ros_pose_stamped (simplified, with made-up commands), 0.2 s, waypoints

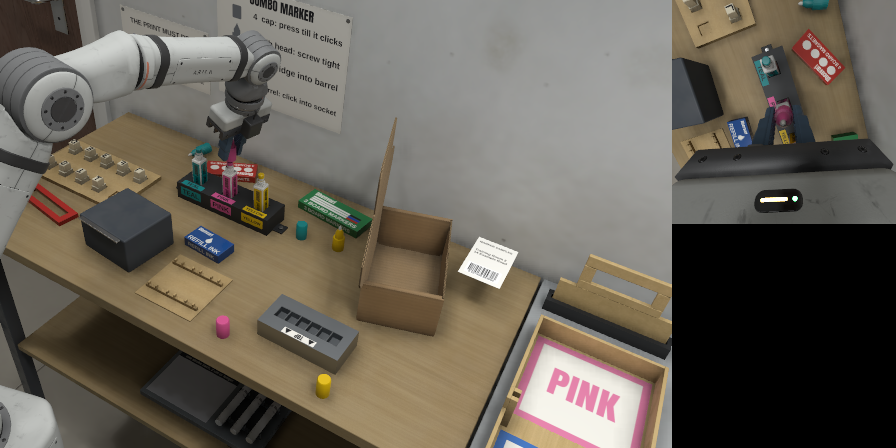R 646 -203 139, 13 26 -96, 89 -46 -1, 22. Base. Camera -329 -614 819, 77 15 -63, 26 -96 9
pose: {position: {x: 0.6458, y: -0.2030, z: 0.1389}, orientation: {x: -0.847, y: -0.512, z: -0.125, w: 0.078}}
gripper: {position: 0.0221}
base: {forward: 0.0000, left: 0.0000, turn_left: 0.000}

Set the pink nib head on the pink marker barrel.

pose: {position: {x: 0.6450, y: -0.2030, z: 0.1376}, orientation: {x: -0.847, y: -0.511, z: -0.124, w: 0.079}}
gripper: {position: 0.0003}
